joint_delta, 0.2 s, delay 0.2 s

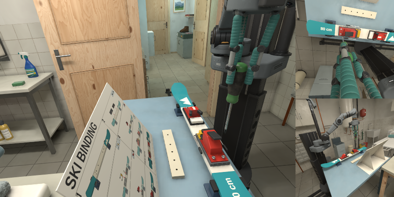R joints -8 -30 44 34 -48 127 -26, 574 289 329, 2 -3 -100, 31 -95 4, 31. Torso joints 844. Base. Camera 960 476 471, -49 -75 -45, -81 58 -7

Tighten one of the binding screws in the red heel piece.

R648327588485588393641485 B500500500
